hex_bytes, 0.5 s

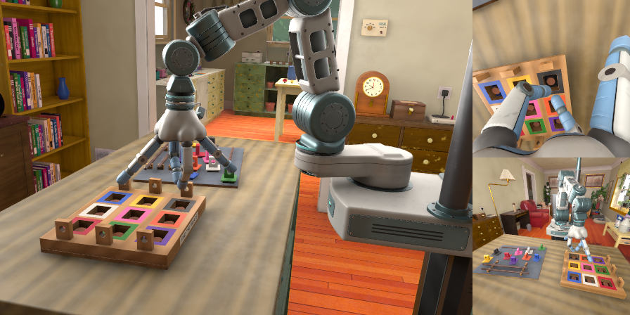R -110 305 814, 0 100 0, 41 0 -91, 7, tips 0 -13 157, 124 0 138, 0 13 157, -124 0 138. Base. Camera 396, 1 29 96, 100 -4 0

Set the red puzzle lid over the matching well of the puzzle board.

8047F57C5800800800EF78007BD8207E780080B80084582081B800816800800800
